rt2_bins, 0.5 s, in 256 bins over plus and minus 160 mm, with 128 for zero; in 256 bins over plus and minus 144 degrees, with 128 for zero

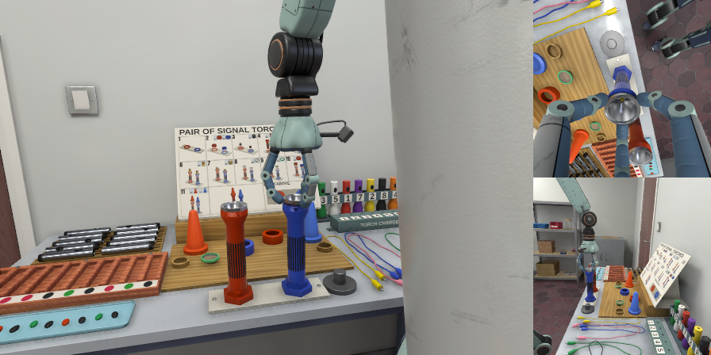R 363 -2 198, 0 0 -100, -46 89 0, 44, tips 0 -29 146, 26 15 146, -26 15 146. Base. Camera -134 303 351, 88 -43 -19, -45 -89 -3

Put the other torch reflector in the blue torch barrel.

0 128 128 128 128 128 128 155 128 118 129 137 133 129 119 134 129 128 128 128
